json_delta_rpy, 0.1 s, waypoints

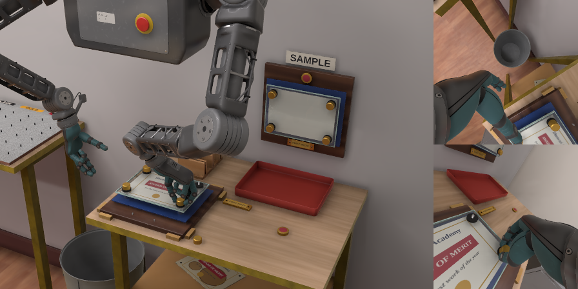R 34 -80 74, 0 -1 -100, 28 -96 1, 14, tips 15 33 124, 24 59 125, 7 64 126, -10 43 56. L 89 241 94, 0 -87 -50, 0 -50 87, 96, tips 15 12 123, 24 -106 124, 6 -106 125, -10 -41 66. Base. Camera -1231 -764 1025, 80 36 -47, 42 -91 1

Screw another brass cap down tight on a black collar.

{"right": {"position": {"x": -1.8, "y": 1.2, "z": 2.0}, "rotation": {"roll": 0.0, "pitch": 0.4, "yaw": -8.0}, "grip": 0.01, "thumb": {"thumb_x": 5.7, "thumb_y": 27.4, "thumb_z": -11.5}, "index": {"index_x": -2.0, "index_y": -11.6, "index_z": -5.0}, "middle": {"middle_x": -1.8, "middle_y": -16.0, "middle_z": -7.3}, "ring": {"ring_x": 0.0, "ring_y": -0.1, "ring_z": 0.2}}, "left": {"position": {"x": -1.6, "y": -0.3, "z": 0.0}, "thumb": {"thumb_x": 0.1, "thumb_y": 0.0, "thumb_z": 0.0}, "index": {"index_x": -0.1, "index_y": -0.2, "index_z": 0.5}, "middle": {"middle_x": -0.1, "middle_y": -0.2, "middle_z": -0.4}, "ring": {"ring_x": 0.0, "ring_y": 0.2, "ring_z": -0.5}}, "base": {"forward": 0.1, "left": -0.1, "turn_left": 0.1}}
